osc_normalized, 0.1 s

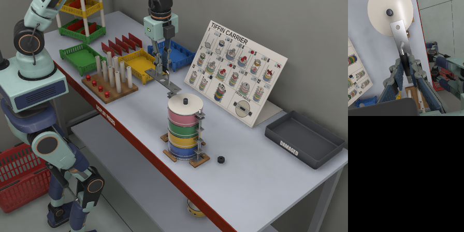R 314 -446 311, 1 1 -100, -100 -1 -1, 14. Base. Camera -353 -1364 1011, 48 61 -63, 79 -62 0

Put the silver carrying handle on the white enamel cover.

[-0.062, -0.129, 0.005, 0.000, 0.000, 0.000, 1.00, 0.000, 0.000, 0.000]
